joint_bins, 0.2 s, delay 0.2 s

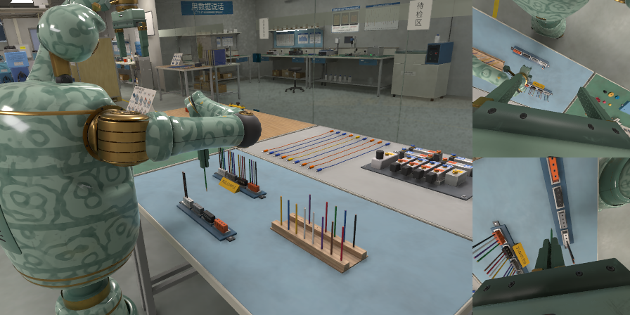R joints 87 16 -82 94 -140 118 140, 463 -28 987, 1 -1 -100, -97 24 -1, 4. L joints 152 25 -93 89 -93 141 -163, 333 103 1369, 0 0 -100, 0 100 0, 110. Torso joints 339. Base. Camera -286 -863 1405, 70 63 -34, 66 -75 -6

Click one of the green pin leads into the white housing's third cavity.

119 116 126 121 120 125 133 0 128 127 128 128 128 128 128 255 128 128 128 128
